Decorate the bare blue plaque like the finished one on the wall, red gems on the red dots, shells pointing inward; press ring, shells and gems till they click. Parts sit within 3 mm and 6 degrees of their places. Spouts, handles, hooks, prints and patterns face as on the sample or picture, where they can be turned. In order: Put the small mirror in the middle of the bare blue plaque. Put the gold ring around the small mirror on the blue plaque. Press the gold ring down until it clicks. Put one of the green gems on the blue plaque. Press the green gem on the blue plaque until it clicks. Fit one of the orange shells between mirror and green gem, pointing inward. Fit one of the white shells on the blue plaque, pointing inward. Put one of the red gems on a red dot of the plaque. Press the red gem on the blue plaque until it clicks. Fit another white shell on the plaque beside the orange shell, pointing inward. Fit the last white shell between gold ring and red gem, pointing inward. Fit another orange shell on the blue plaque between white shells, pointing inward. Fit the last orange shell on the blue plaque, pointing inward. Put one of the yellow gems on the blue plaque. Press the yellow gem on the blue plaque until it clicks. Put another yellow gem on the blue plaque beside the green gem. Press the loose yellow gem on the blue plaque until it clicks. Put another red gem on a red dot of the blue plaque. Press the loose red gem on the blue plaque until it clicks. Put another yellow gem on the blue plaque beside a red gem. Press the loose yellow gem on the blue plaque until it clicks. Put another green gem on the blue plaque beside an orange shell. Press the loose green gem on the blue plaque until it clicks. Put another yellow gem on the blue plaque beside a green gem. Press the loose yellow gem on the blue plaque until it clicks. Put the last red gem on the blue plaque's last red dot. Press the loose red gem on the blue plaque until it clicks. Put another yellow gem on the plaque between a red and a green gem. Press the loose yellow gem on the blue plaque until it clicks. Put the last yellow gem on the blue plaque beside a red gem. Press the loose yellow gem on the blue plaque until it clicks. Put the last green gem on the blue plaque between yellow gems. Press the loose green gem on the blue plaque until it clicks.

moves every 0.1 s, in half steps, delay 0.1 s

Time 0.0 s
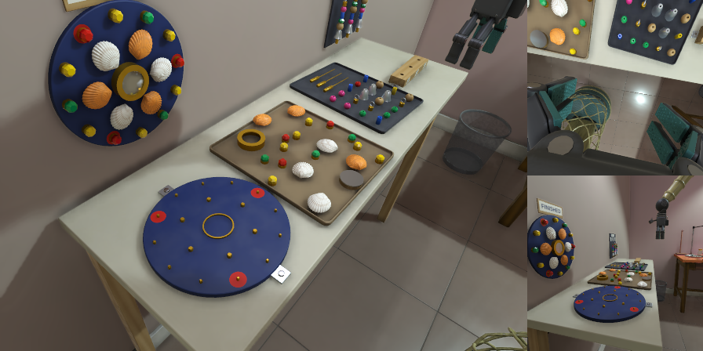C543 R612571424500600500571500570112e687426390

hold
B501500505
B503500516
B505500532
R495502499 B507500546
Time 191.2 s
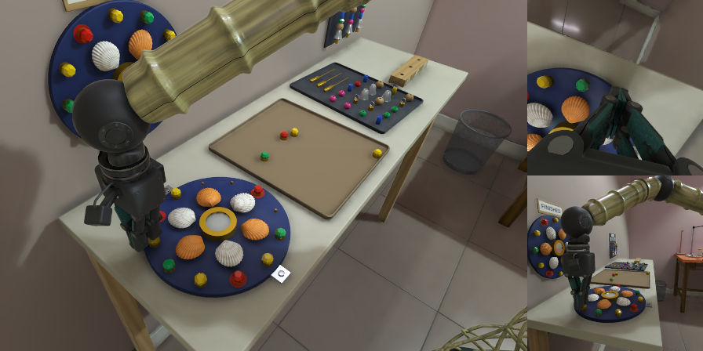C543 R457616338500600500419500558000e562511373

R549476568500500500533
R559482581
R561488585e541452578
R561492585e542462580
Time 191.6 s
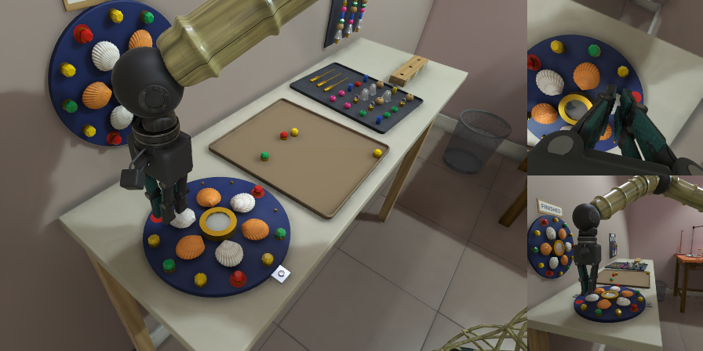C543 R467611351499600500419499558021e568498385

R561494585
R562496586
R562498586
R561498585e548474567
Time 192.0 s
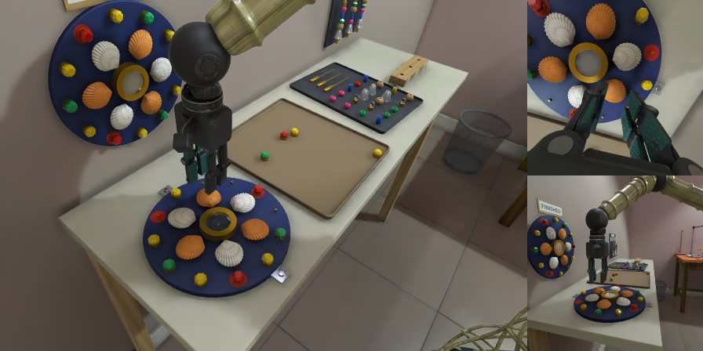C543 R481610370499600500419500558033e578490401

R561500585e548480567
R560502586e548482562
R561504585e549484559
R561504585e551486558
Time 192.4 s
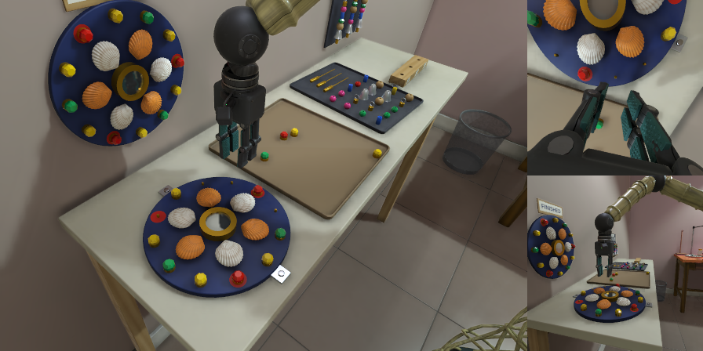C543 R495610388499600500418500558033e589484416

R561508585e551490556
R560512583e551496556
R558514579e549498552
R549516568e541500543
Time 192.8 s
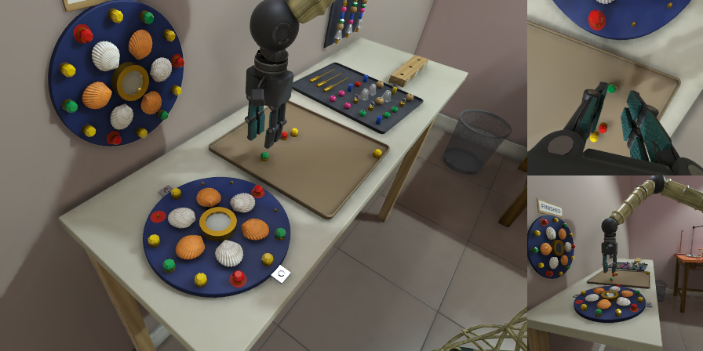C543 R508612407499600500419500558033e601482429

R539518554e530504531
R524518532e516506519
R512516516e505506509
Re499504503
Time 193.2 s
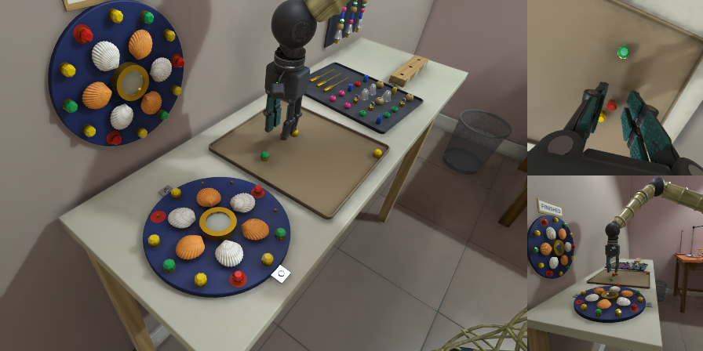C543 R517616419500600499418500558033e608483436

R502502499
hold
hold
hold
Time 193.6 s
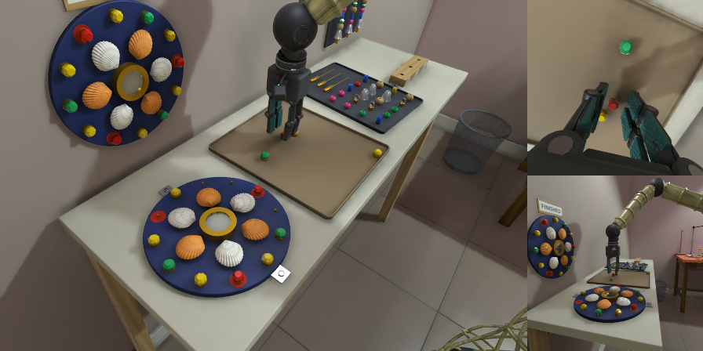C543 R518617419500600500419500558033e608483436

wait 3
R497500499
hold
hold
R502498499
R502508499500500500491
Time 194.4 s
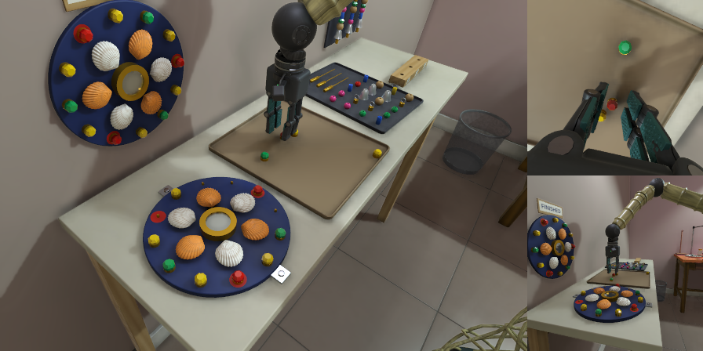C543 R517617419500600500419500558033e608483436

R502526499
R500530500
R500518500
hold
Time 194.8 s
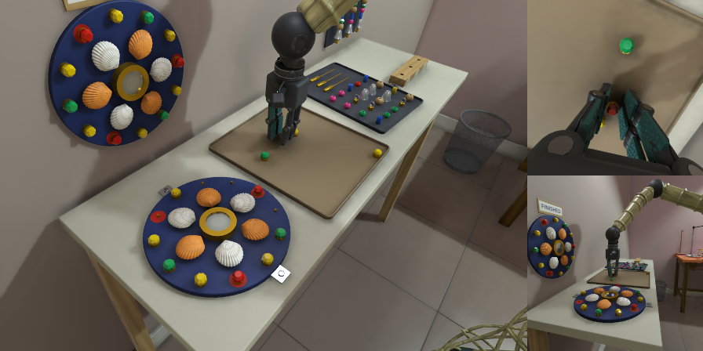C543 R517622420500600500419500558024e606485436

R501500497
R499500498500500500476
hold
hold
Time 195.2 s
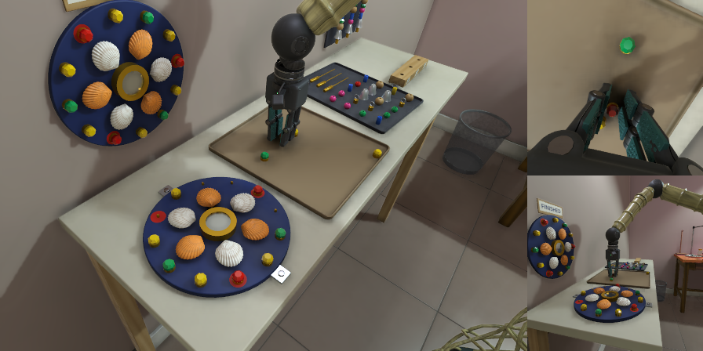C543 R517622419500600500419500558019e606486436

hold
R501494497
R501474497
R497452495
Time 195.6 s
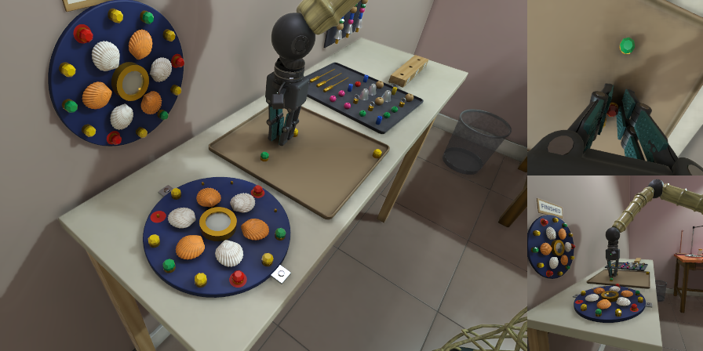C543 R517621419500600500419500558018e606486436

R477446476500506500500e500478484
R454454453500512500500e476486468
R439470436502514499500e456492449
R432480428502518499500e447500441
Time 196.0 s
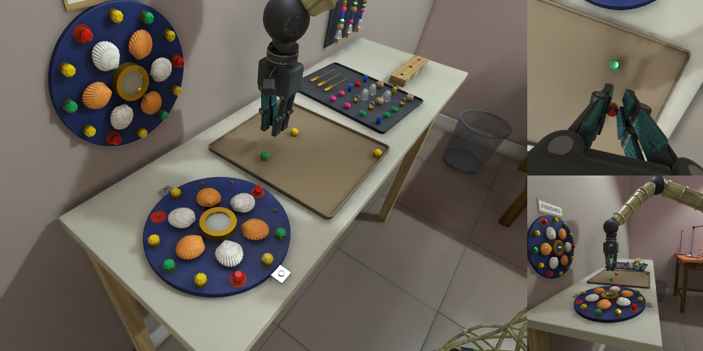C543 R511611413500600500422500563018e605481432

R431486427500520500500
R430490425498518501500
R430494425498518501500
R431496427501520502500
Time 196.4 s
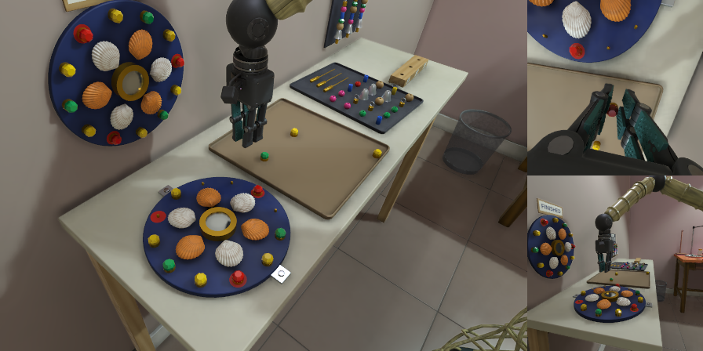C543 R495608397501600500432501573018e593482419

R431498427501520502500
R430500425500520500500e449530437
R430500425500520500500e451536441
R431504427501518502500e452536433
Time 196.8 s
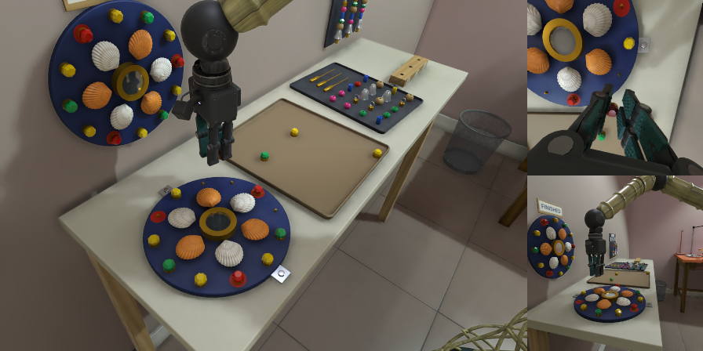C543 R480607380501600500444501583018e581487404

R431506427499518503500
R431508427499520503500
R431512427501520502500
R433516430501518502500
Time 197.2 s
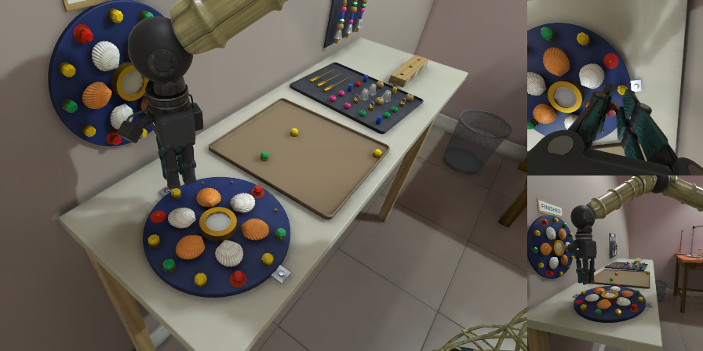C543 R465609365500600500457500590018e570496389

R446524444501516502500
R462528460498512501500
R482528481498506501500
R494524497
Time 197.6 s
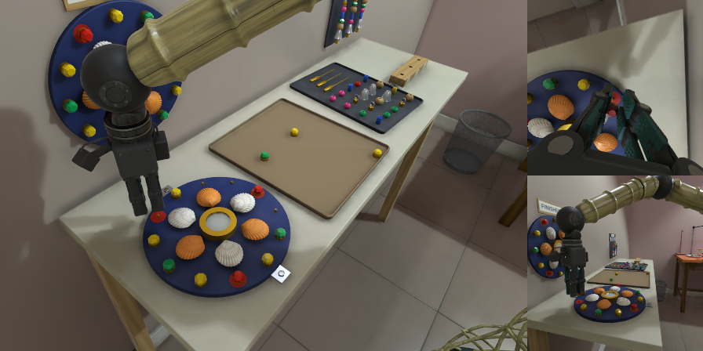C543 R454614353501600500466501594018e563509375

R500518500501500502500
R502510499
hold
R500500500
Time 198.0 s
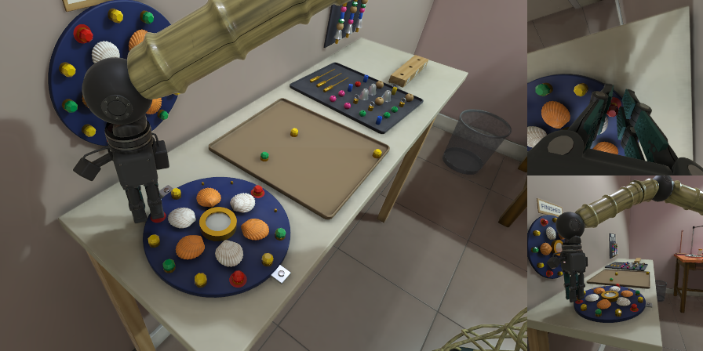C543 R454618353500600500467500594018e562512374

hold
R500500500
hold
hold
R501500502
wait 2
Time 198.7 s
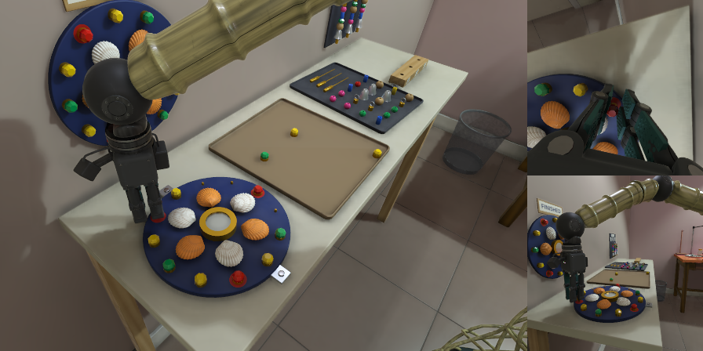C543 R454618353500600500467500594018e562512374

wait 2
R499504498
R499510498
R500514500
R500510500
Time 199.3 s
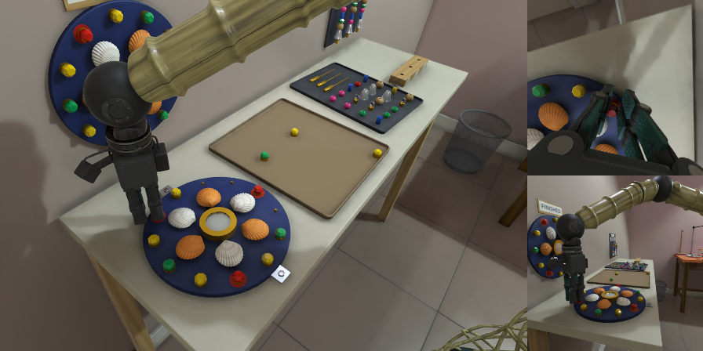C543 R454619353500600500467500594018e561513374

hold
hold
R500500500500500500510
R500500500500500500505
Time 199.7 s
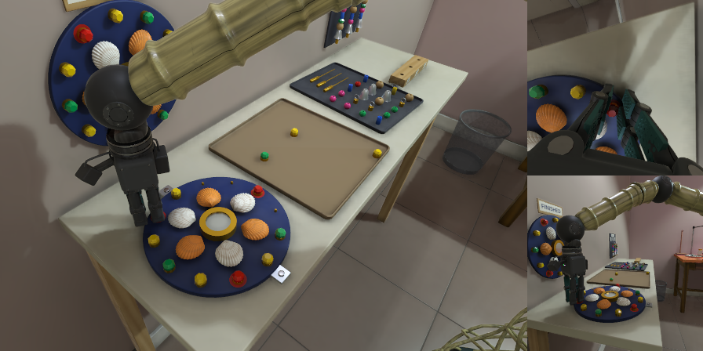C543 R454620353500600500467500594018e561513374

hold
hold
R502494499
R502482499
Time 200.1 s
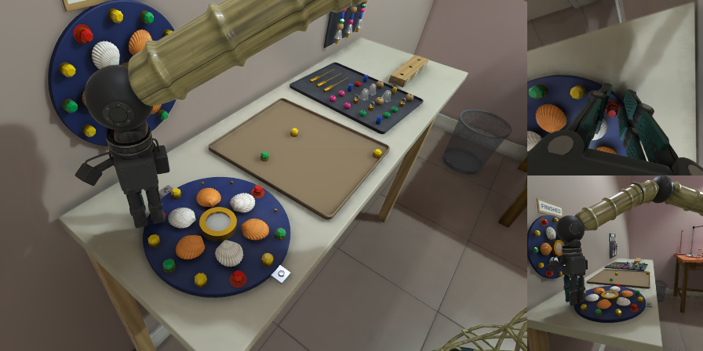C543 R454620353500600500467500594023e561514373

R501478502
hold
R500496500
R499500498500500500477
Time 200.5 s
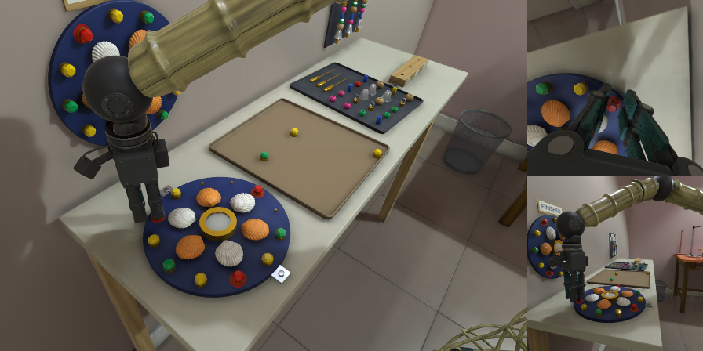C543 R454617354500600500467500594023e562511374

hold
hold
R500498500
R500500500
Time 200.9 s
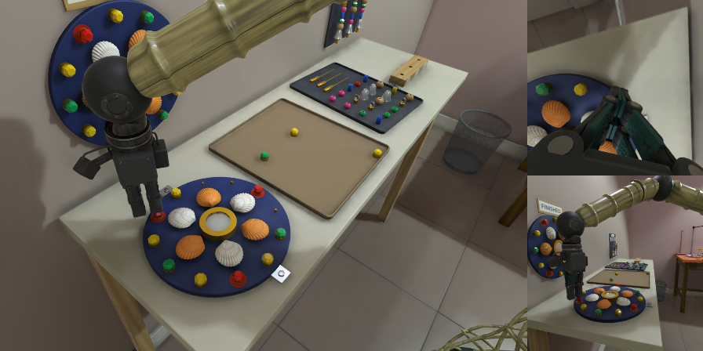C543 R454617353500600500467500594000e562511374

R500506500
R500514500
R500534500e496524505
R502552499e493534504
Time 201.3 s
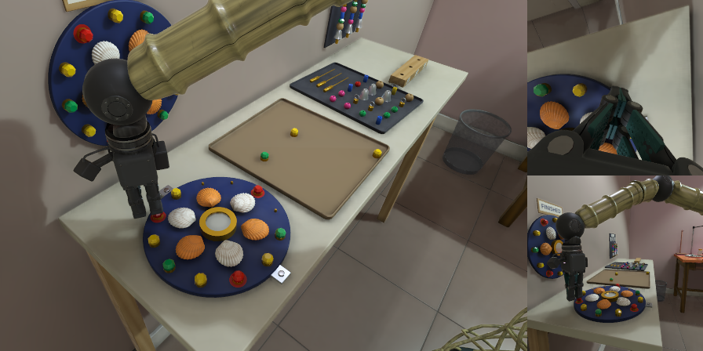C543 R454618353500600500467500594000e561512374

R502558499e492536502
Re497526502
R502528499
R502498499
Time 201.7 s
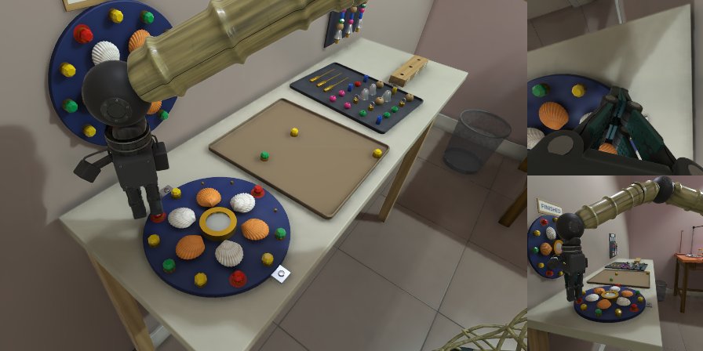C543 R454618353500600501467499594000e561515373

R502492499
hold
hold
hold
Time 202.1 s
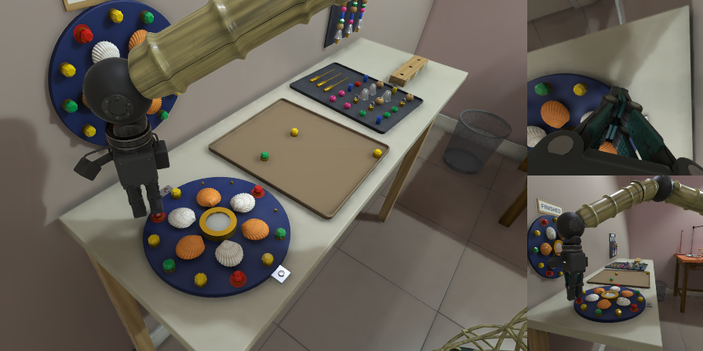C543 R454617353500600500467500594000e562512374

R508484509
R519470521
R541466543
R561476561500500500533
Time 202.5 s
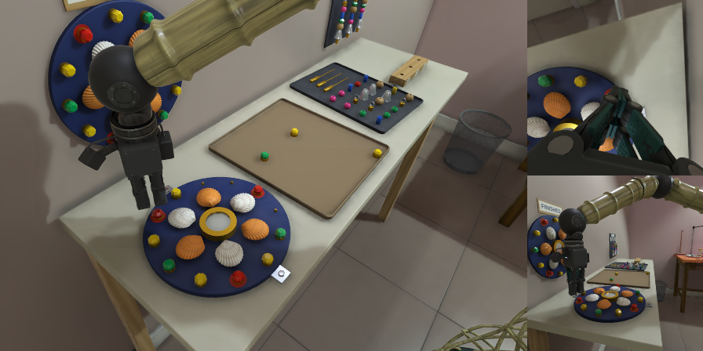C543 R457613356500600500467500594000e563507376

R570484572e543436572
R574488575499500498500
R575492577
R575492577
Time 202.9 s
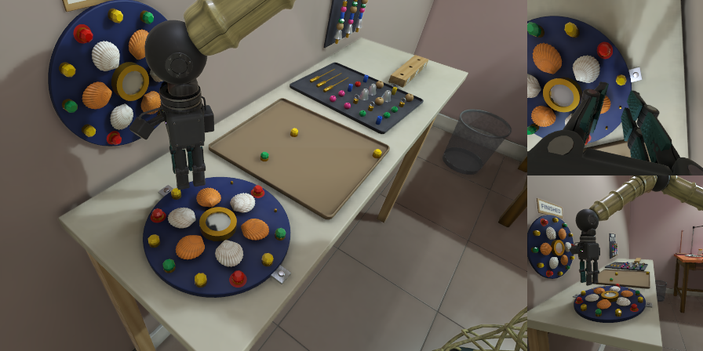C543 R472610372499600500467500594033e572493391

R574496575
R575498577e549464564
R575500577e551470563
R575500577e552470557
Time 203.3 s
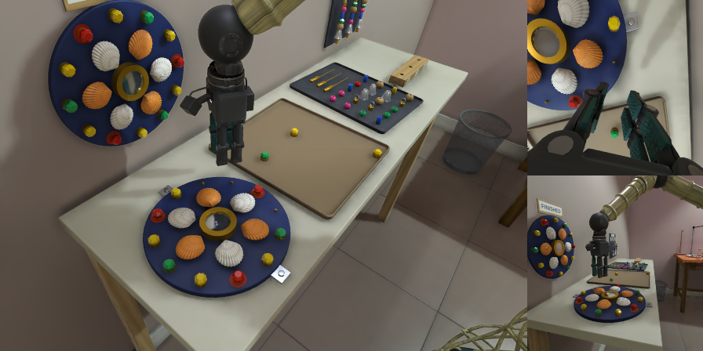C543 R489610388499600500466500594033e583483404

R574502575e551474556
R573502573e553476555
R573504573e552480553
R574508575e554484552
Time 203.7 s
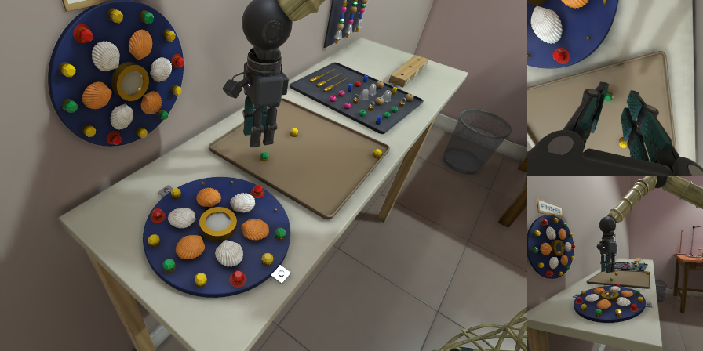C543 R505610405499600500466500594033e595477417

R573510573e553488550
R572514571e551492547
R559516561e541496538
R546518547e529502529
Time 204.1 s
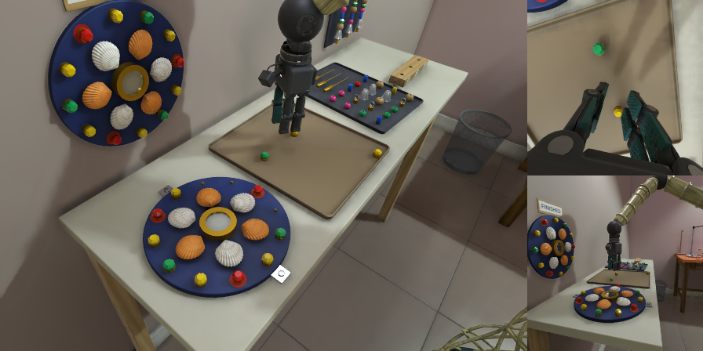C543 R521613421499600500466500594033e607474428

R529518529e513506518
R514516512e502506508
R506510506e499504503
Re498502501
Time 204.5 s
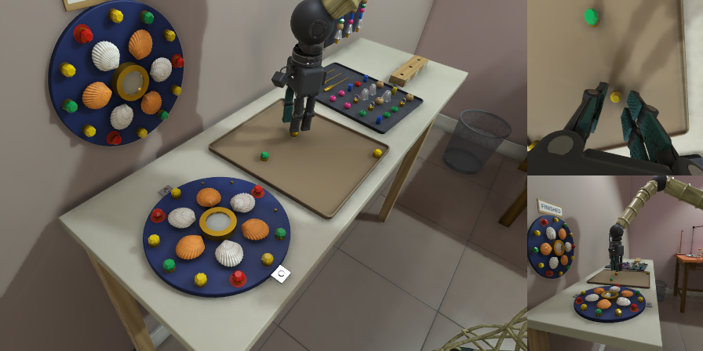C543 R527617426500600500466500594033e611475433

hold
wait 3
R499498498
hold
R499500498
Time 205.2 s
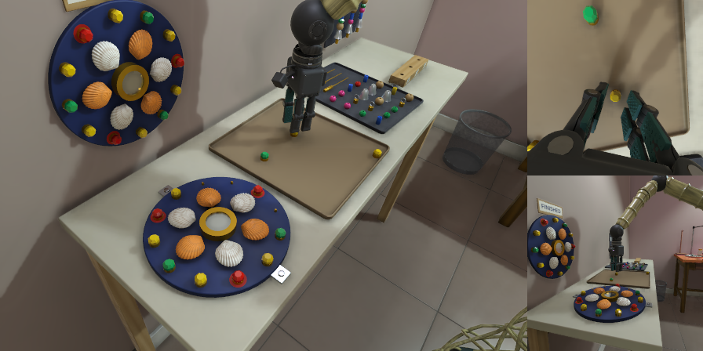C543 R527617426500600500466500594033e611475433

hold
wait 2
R499516498500500500491
R499532498
R500528500
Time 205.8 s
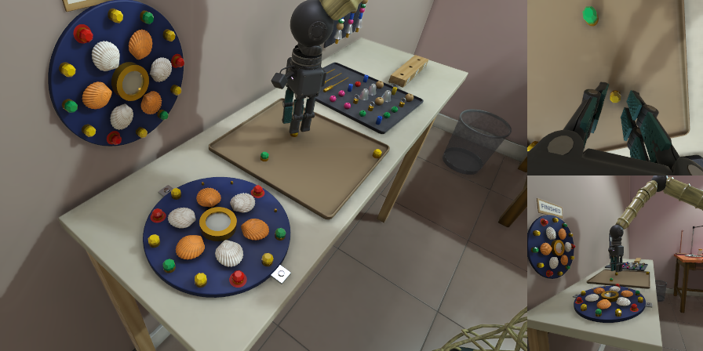C543 R526618426500600500466500594028e610476433

R500510500
hold
R501500497500500500476
hold
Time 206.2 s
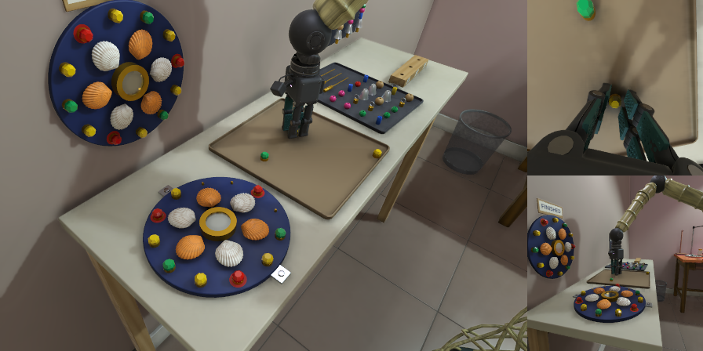C543 R526622426500600500466500594024e609478433

hold
hold
R500496500
R500474500
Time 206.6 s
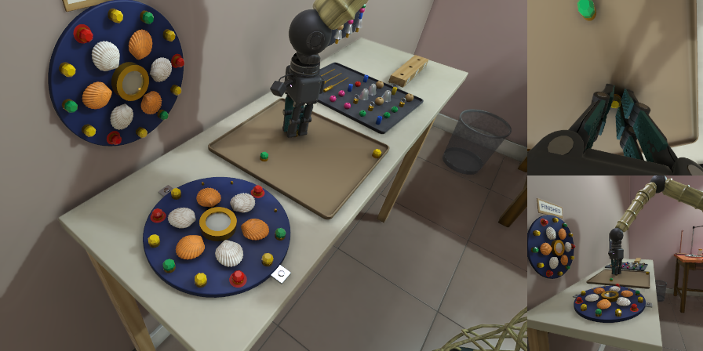C543 R526622426500600500466500594015e609478433

R499452494
R495442468
R490448439e500466468
R482464418e484472456
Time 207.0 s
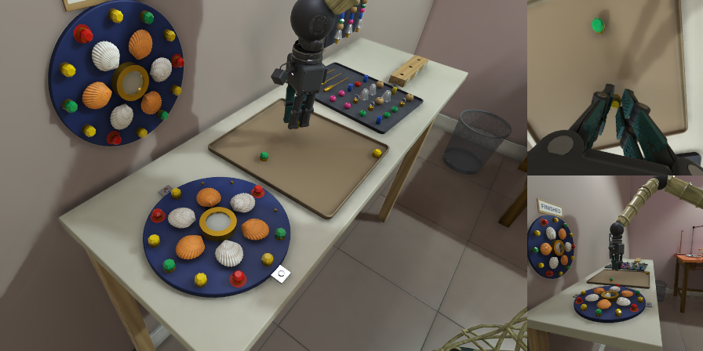C543 R526612422500600500467500594015e611472431

R480480407e473478451
R480486403e467482448
R482490402e466486446
R482496402e465490444
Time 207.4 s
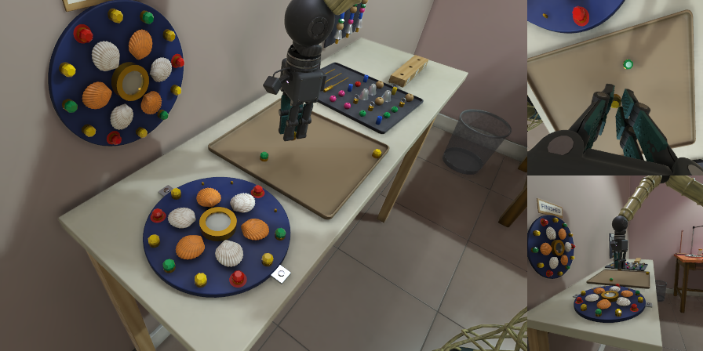C543 R521608402500600500466500594015e606467420

R480500403e465494444
R480502403e464496442
R480506403e463500441
R480510403e460504440
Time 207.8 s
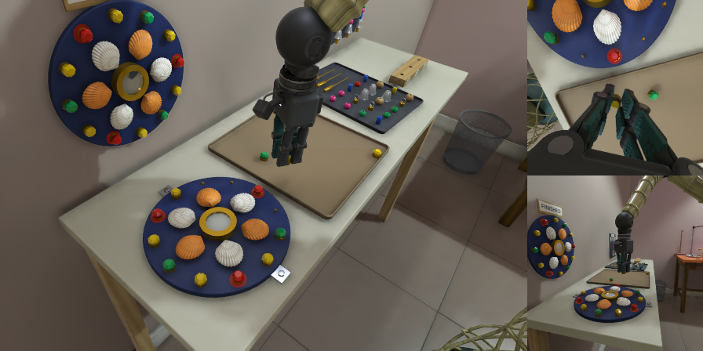C543 R517608380500600500466500594015e598465407

R483518408e461508442
R486526425e464514451
R490532448e470518464
R495528475e480518482
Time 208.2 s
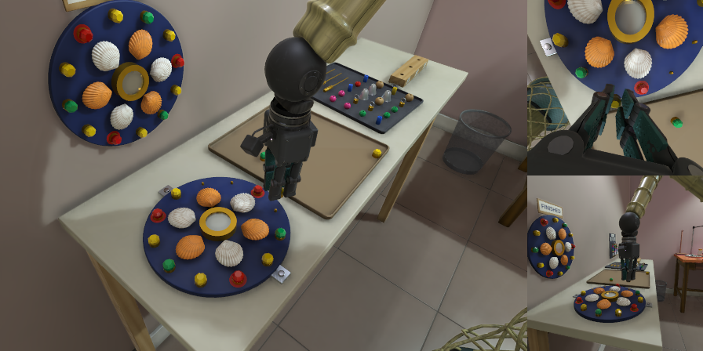C543 R513613362500600500466500594015e589467394

R500526493e488516495
R502518499
R500512500
hold
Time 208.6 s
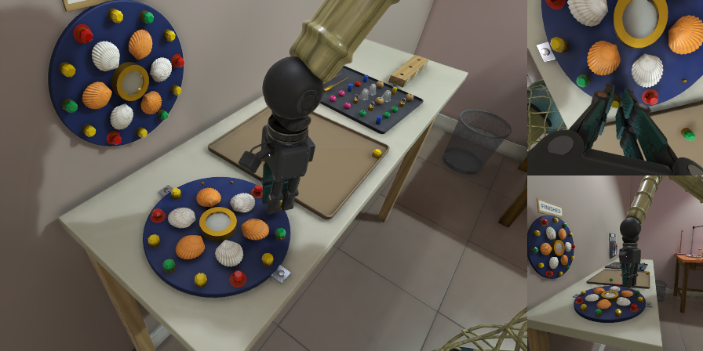C543 R513618360500600500467500594015e586470392

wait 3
R500500500
hold
R501500502
hold
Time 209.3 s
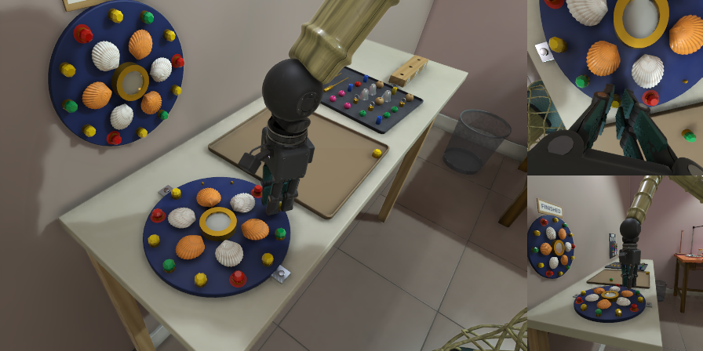C543 R513618360500600500466500594015e585471392

hold
hold
R500502500
R500506500
R500512500
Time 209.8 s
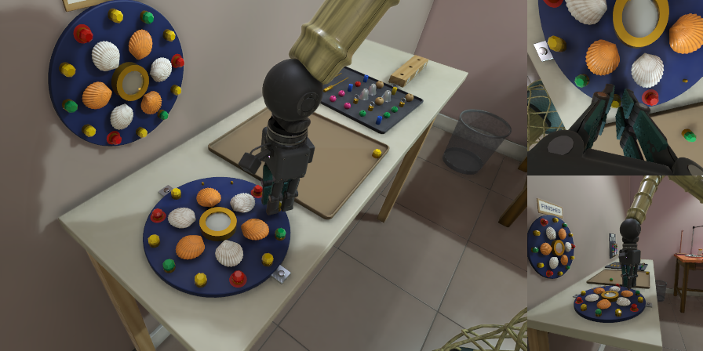C543 R513618361500600500466500594015e585471392

R499514498
R500510500
R500504500
hold
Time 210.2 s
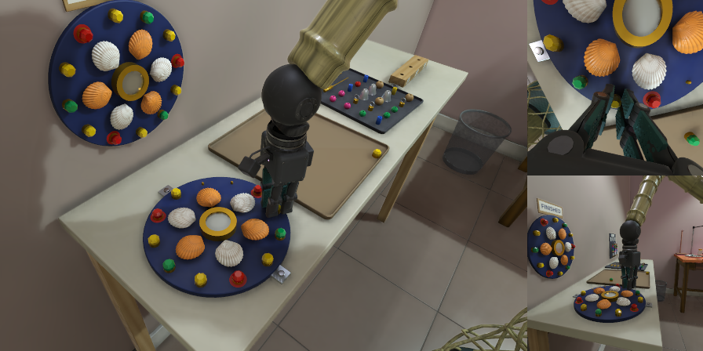C543 R513620361500600500466500594015e584472391

hold
R500504500500500500510
R500504500500500500505
hold
hold
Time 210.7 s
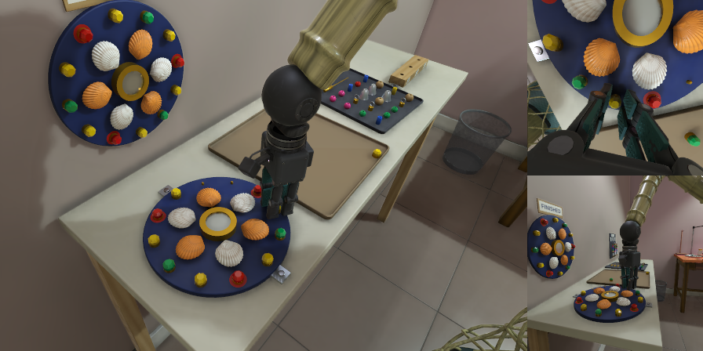C543 R513621361500600500466500594020e584472391

R500492500
R500480500
R502478499
R502486499
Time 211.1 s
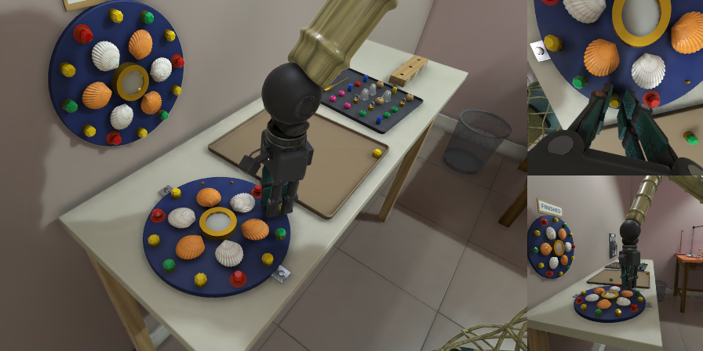C543 R513619361500600500466500594020e585471392

hold
hold
R500500500500500500480
hold
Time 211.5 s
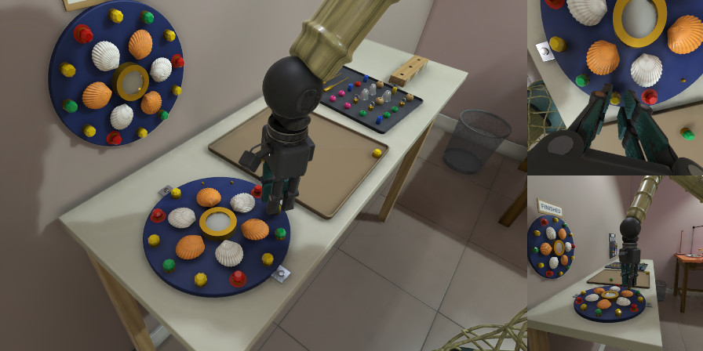C543 R513617361500600500466500594020e586470392

hold
hold
hold
R499506498
